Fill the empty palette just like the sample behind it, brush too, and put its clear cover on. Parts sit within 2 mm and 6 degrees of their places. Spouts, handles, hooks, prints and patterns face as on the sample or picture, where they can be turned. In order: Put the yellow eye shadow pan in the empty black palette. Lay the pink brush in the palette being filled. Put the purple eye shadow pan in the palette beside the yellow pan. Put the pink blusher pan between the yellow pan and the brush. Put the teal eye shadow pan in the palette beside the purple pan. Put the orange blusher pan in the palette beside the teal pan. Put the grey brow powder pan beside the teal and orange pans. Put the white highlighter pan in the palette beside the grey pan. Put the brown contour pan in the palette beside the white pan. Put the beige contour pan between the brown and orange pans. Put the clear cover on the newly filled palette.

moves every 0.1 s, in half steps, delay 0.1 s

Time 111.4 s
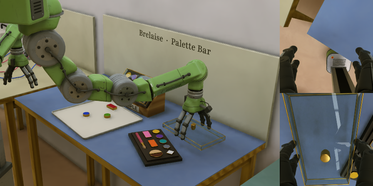C523 R554679586501600501417501444126t519426646i518569647m482569647r482427646e483625554 L356666681500600500596500473126t518574647i518426647m482426647r482574647e342620606

R392498465499524504500
R398502466497524504500
R405502469498522502500
R419504475500520502500
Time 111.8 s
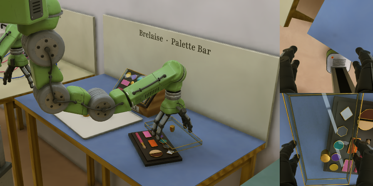C523 R532678579501600501409501459126t519426646i518569647m482569647r482427646e464635546 L356666681500600500596500473126t518574647i518426647m482426647r482574647e342620607

R434508479500516502500
R454512484499510504500
R469512490499506504500
R485508494
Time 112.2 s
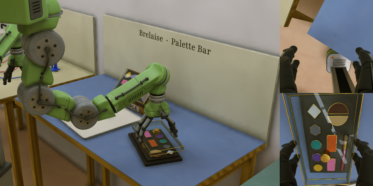C523 R518680575501600501405501470126t519426646i518569647m482569647r482427646e452639541 L356666681500600500596500473126t518574647i518426647m482426647r482574647e342620607

hold
hold
hold
hold
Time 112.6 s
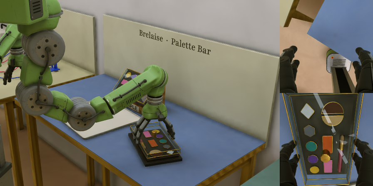C523 R516681575500600500404500471126t519426646i518569647m482569647r482427646e450640540 L356666681500600500596500473126t518574647i518426647m482426647r482574647e342620607

hold
R498504498t500515504i500477504m500476504r500533506
R496510497
R496512497500502500500
R496510497
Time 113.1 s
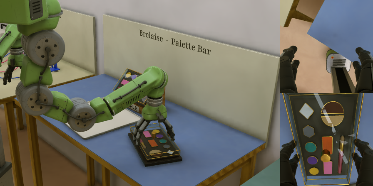C523 R516682574499600500404500471126t519427646i518569647m482569647r482427646e450641540 L356666681500600500596500473126t518574647i518426647m482426647r482574647e342620607

R498508498500500498500
R498510498
R498510500
R498510498
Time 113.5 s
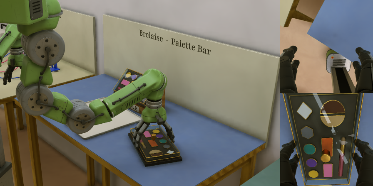C523 R516685574500600501404500472126t519427646i518569647m482569647r482428646e449642540 L356666681500600500596500473126t518574647i518426647m482426647r482574647e342620607

R498506498
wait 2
Rt500507502i500488503m500487503r500516504
Rt500501500i500500501m500500501r500500501
R496500497t500499500i500501500m500501500r500499500
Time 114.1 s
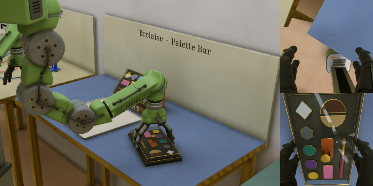C523 R516686574500600500404500472126t519427646i518570647m482570646r482427646e450642540 L356666681500600500596500473126t518574647i518426647m482426647r482574647e342620607

R496498497t500498500i500501500m500501500r500499500
R498486498t500498500i500501500m500501500r500499500
R498472498t500498500i500502500m500502500r500499500
R498452498t500494496i500508496m500508496r500493496
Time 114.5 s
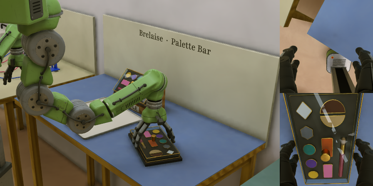C523 R516684574500600500404500472126t519424645i518573647m482573646r482424646e449642540 L356666681500600500596500473126t518574647i518426647m482426647r482574647e342620607

R498440500t500493496i500509495m500509495r500493496
R498438500t500495497m500508496
R498444500
R498454498i500502499
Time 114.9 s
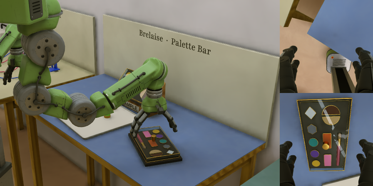C523 R516672574500600500404501472126t519417641i518581642m482581642r482418642e451636541 L356666681500600500596500473126t518574647i518426647m482426647r482574647e342620607

R500464498
R498480498
hold
hold
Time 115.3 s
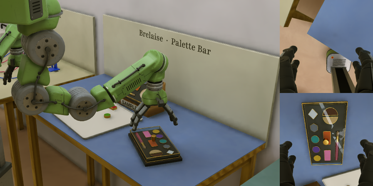C523 R516666574500600500404500472126t519417641i518582642m482582642r482417642e451631541 L356666681500600500596500473126t518574647i518426647m482426647r482574647e342620607

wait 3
R500498498
hold
hold
R498500498
hold
hold
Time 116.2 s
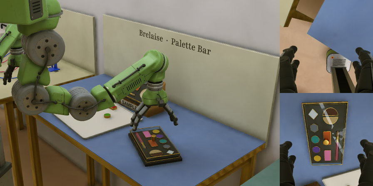C523 R516667574500600500404500472126t519417641i518582642m482582642r482417642e451631541 L356666681500600500596500473126t518574647i518426647m482426647r482574647e342620607

hold
hold
hold
hold
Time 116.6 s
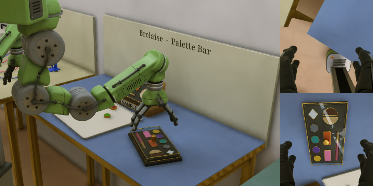C523 R516667574500600500404500472126t519417641i518582642m482582642r482417642e451631541 L356666681500600500596500473126t518574647i518426647m482426647r482574647e342620607

hold
hold
hold
hold
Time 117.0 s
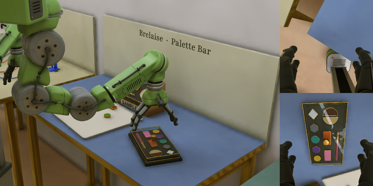C523 R516667574500600500404500472126t519417641i518582642m482582642r482417642e451631541 L356666681500600500596500473126t518574647i518426647m482426647r482574647e342620607

done
